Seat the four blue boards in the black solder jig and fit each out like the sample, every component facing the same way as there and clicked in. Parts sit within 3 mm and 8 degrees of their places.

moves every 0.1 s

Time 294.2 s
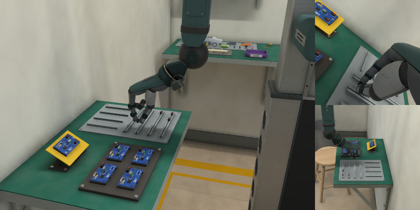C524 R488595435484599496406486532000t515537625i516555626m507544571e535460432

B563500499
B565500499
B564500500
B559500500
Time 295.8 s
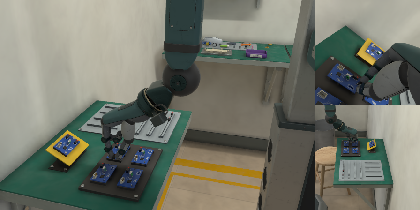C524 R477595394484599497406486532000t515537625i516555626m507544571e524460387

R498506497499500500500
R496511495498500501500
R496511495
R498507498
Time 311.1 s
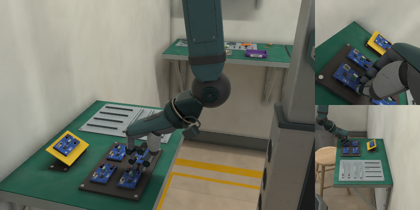C524 R491598388484599495406486532000t515537625i516555626m507544572e522463386

R500502500
hold
R500500500
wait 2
R500501500
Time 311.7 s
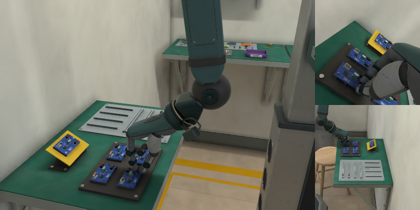C524 R491599388483598495406486532000t515537625i516555626m507544572e522464386

hold
R500502500
R500503500
hold
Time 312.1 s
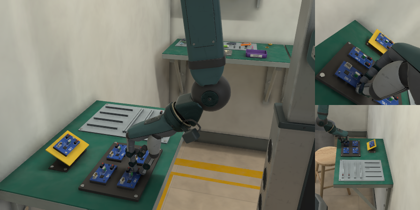C524 R491600388483598495406486532000t515537625i516555626m507544572e521465386

R500501500
hold
hold
Rt500502500i500499500
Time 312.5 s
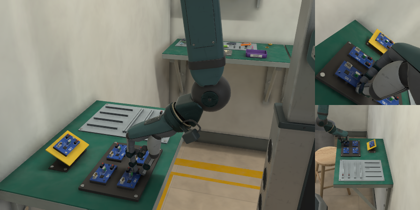C524 R491600388483598495406486532000t515537625i516555626m507544572e521465386

R500501500t500499500i500499500
Rt500498500i500502500
Rt500495500i500504500
Rt500494499i499506499m500500501
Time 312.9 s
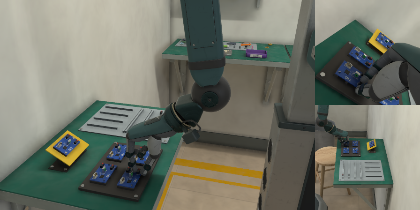C524 R491601387483598495406486532001t515535625i516558626m507544572e521465386

Rt500495499i499506499m500500502
Rt500498499
Rt500501500i500501500
hold
Ri500499500
Ri500499500
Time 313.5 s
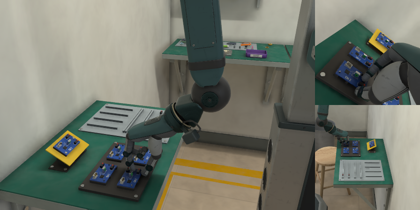C524 R491601387483598495406486532005t515533624i516561625m507544574e521465386

hold
R501499500
R502498500
R502497500
R501495500
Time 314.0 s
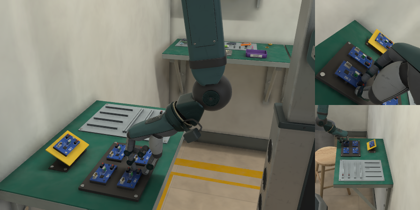C524 R492600387483598495406486532005t515533624i516561625m507544574e521465386

R500494500499500496500
R499494500497500488500
R501495499497500487500
R506497497
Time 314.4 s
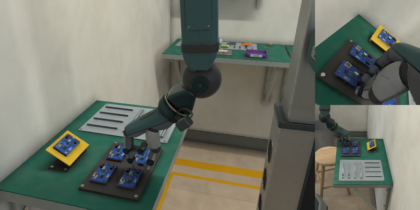C524 R492598387496600492405499533005t515533624i516561625m507544574e524458385

R507499497500499498500
R504500498
hold
hold
R500504499
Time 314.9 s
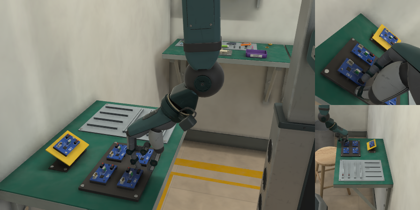C524 R494598386497600492405500532005t515533624i516561625m507544574e525457385

R501507499
R501507499
R502509499
R502510500i500501501
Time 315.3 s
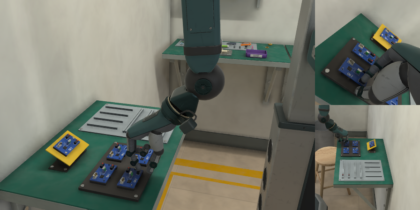C524 R494599386496600492405498532004t515533624i516559624m507544574e524459385

R502512500
R503512498i499503502
R504512497i499505502
R504512497499500497500i499506502
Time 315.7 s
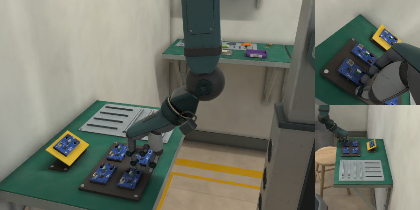C524 R493599387495600493405497532003t515533624i516557624m507544574e523459385

Ri499507502
R503513497i499507502
Ri499508502
R503511497
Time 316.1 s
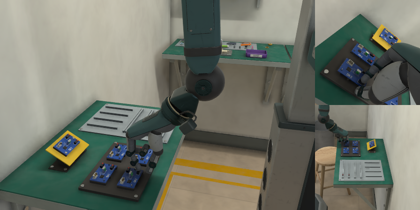C524 R493599387495600493405497532003t515533624i516558624m507544574e523459385

R503506498i498509503
R503500498i498509503
R502495499
R500491500i499507501
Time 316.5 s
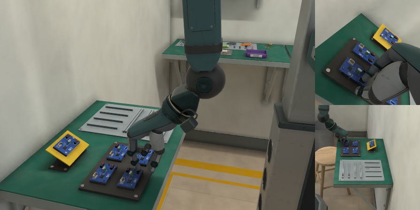C524 R494598386497600492405499532007t515533624i515565627m507544574e524458385

R500486500i500498499
R499485501i501495498
R498491509501500499500i501495499
R496498520503500499500
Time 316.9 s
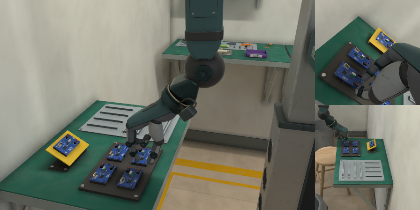C524 R494593388498600493405500532005t515533624i515562626m507544574e528452385

R494503532505501499500
R492505540506501499500
R493505537506500499500
R495504529505500499500
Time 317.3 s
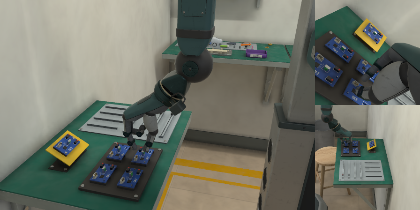C524 R491594402499600500406499533005t515533624i516561626m507544574e529454393

R497502517503500499500
hold
hold
hold
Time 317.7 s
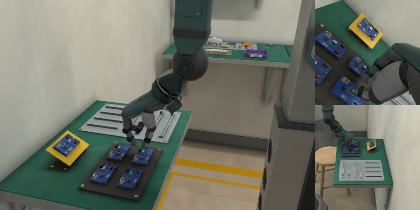C524 R490595406500600503405499533005t515533624i516561626m507544574e529455395

B497500500
B488500500
B476500500
B463500500
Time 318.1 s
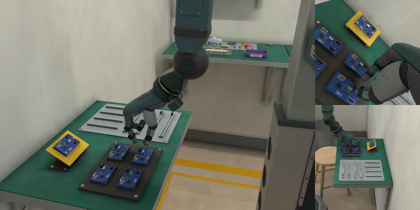C524 R491595410500600503405499533005t515533624i516561626m507544574e530455400

B452500499
B443500499
B438500499
B435500499
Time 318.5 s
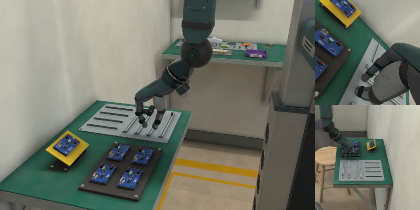C524 R497595433500600503406499533005t515533624i516561626m507544574e536455421

B434500499
B436500499
B440500499
B448500499
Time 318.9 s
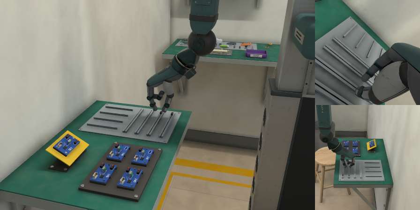C524 R503595456500600503406499533005t515533624i516561626m507544574e543455448

B458500500
B469500500
B482500500
hold
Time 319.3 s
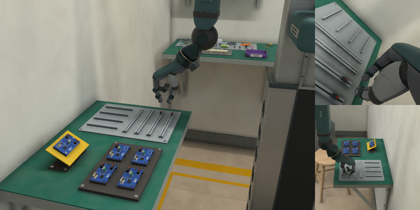C524 R508595473500600502406499533005t515533624i516561626m507544574e546455461

hold
hold
hold
hold
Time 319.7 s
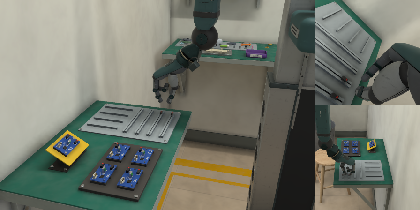C524 R508595473500600503406499533005t515533624i516561626m507544574e546455461

hold
hold
hold
R497504495499500500500
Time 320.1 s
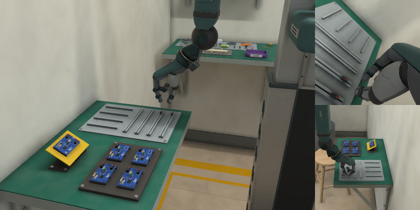C524 R508595473500600503406499533005t515533624i516561626m507544574e546455461

R494507489498500501500
R493509486498499501500
R493509487498499501500
R496509491
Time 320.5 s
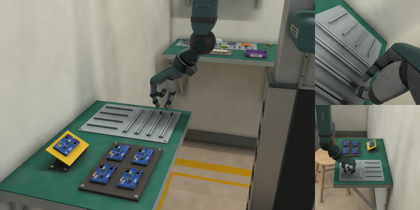C524 R505598468499600500405499533005t515533624i516561626m507544574e543458459

R498509496
R500508499
R500506500
R500503500
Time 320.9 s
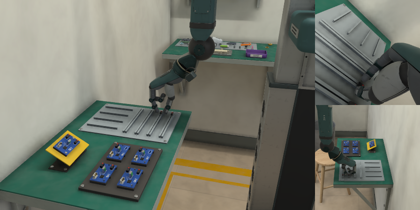C524 R505601467499600500405499532005t515533624i516561626m507544574e542462459

hold
hold
hold
Rt500504500i500494500
hold
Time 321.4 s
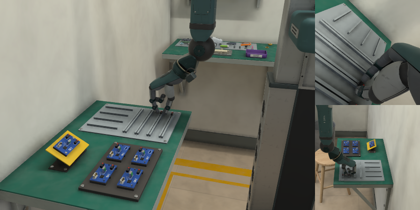C524 R505602467499600500405499532002t515535624i516559626m507544574e542462459

Rt500504500i501493499
Rt500504500i501493499
Rt500501499i500497499
Rt500501499m500500499
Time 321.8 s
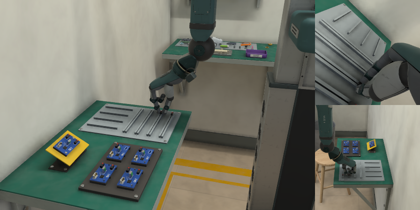C524 R505602467499600500405499532000t515536625i516554626m507544574e542462459

hold
Rm500500498
hold
hold
R500499500
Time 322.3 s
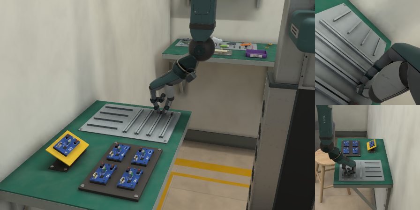C524 R505602467499600500405499532000t515536624i516555626m507544572e542462459

R500497500
R500497500
R500496500
R500494500t501502500
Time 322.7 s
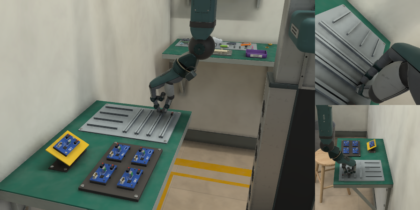C524 R505600467499600500405499532000t515536624i516555626m507544572e542461458

R500490500
R500487500
R498485501500500501500
R489490509503500506500
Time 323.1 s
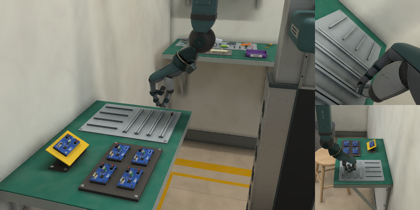C524 R504596467498600500405498532000t515536624i516555626m507544572e544456458

R481496515506500511500
R484499512505500509500
R493500505502500504500
hold
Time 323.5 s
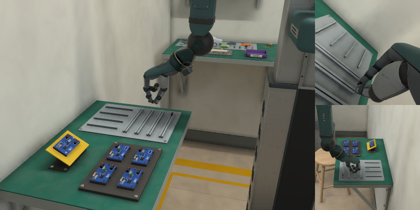C524 R498595471487599505406486532000t515536624i516555626m507544572e543459459

hold
B503500500
B512500500
B525500500
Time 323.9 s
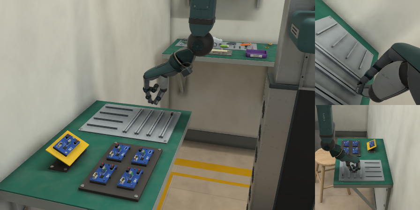C524 R498595469487599505406486532000t515536624i516555626m507544572e543459458

B539500500
B550500500
B558500500
B563500499
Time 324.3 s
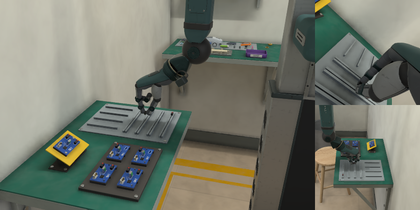C524 R493595451487599505406486532000t515536624i516555626m507544572e538459439

B565500499
B563500500
B559500500
B552500500
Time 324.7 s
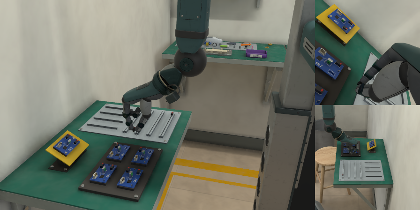C524 R485595423487599505406486532000t515536624i516555626m507544572e531459414

B542500500
B530500500
B516500500
hold
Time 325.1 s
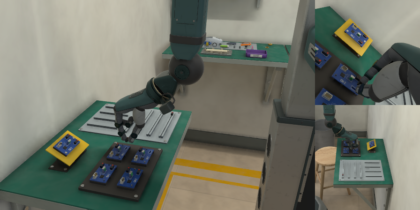C524 R483595412487599506406486532000t515536624i516555626m507544572e528459401

hold
hold
hold
hold
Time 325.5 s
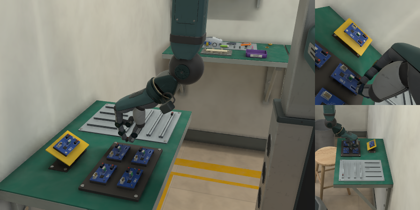C524 R483595413487599505406486532000t515536624i516555626m507544572e528459401

hold
hold
R498506501
R497511501
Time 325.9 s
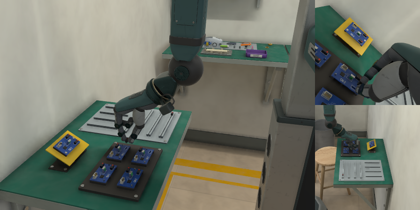C524 R482596413487599505406486532000t515536624i516555626m507544572e527460401

R497511501
R499507501
R500505500
hold
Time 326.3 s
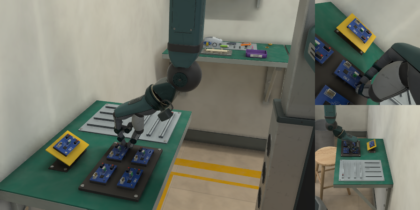C524 R482599413487599505406486532000t515536624i516555626m507544572e526463401

hold
R500500500
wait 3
R500501500
R500502500
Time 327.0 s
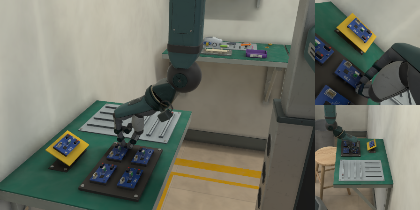C524 R482600413487599505406486532000t515536624i516555626m507544572e526464401

R500503500
hold
R500502500
hold
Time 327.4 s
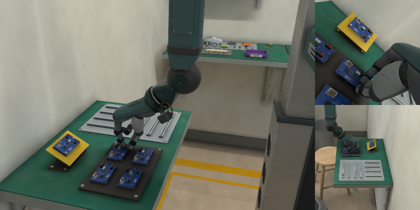C524 R482600413487599505406486532000t515536624i516554625m507544572e525464402

hold
Rt499501500
Rt500501500i500499500
Rt500499500i500501500
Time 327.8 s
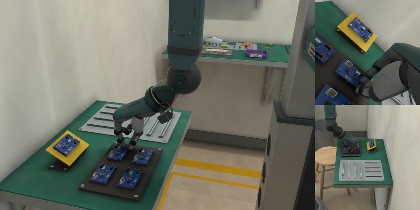C524 R482600413487599505406486532000t515536625i516555626m507544572e525465402

Rt500497500i499503500
Rt500495500i499505500
hold
Rt500499500
